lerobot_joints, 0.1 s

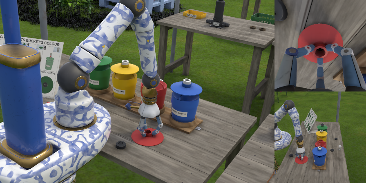R joints 16 41 -5 129 18 10 -33, 378 -121 29, 0 -1 -100, 100 -8 0, 34, tips 0 -25 145, 22 12 145, -22 13 145. Torso joints 581. Base. Camera -744 -824 875, 74 51 -44, 58 -81 4
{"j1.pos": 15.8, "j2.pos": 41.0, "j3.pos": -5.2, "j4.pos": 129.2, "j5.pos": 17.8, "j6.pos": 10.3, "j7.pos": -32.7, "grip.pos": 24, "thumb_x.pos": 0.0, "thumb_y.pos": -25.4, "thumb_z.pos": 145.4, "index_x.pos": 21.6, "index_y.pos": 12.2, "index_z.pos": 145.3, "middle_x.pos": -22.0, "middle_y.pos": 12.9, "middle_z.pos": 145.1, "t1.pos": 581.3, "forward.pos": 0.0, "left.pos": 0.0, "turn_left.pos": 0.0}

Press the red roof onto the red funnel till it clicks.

{"j1.pos": 15.3, "j2.pos": 39.6, "j3.pos": -5.8, "j4.pos": 129.6, "j5.pos": 17.6, "j6.pos": 11.3, "j7.pos": -32.5, "grip.pos": 13, "thumb_x.pos": 0.0, "thumb_y.pos": 7.2, "thumb_z.pos": 125.3, "index_x.pos": -17.7, "index_y.pos": -10.3, "index_z.pos": 112.4, "middle_x.pos": 17.2, "middle_y.pos": -9.7, "middle_z.pos": 113.2, "t1.pos": 581.4, "forward.pos": 0.0, "left.pos": -0.2, "turn_left.pos": 0.0}
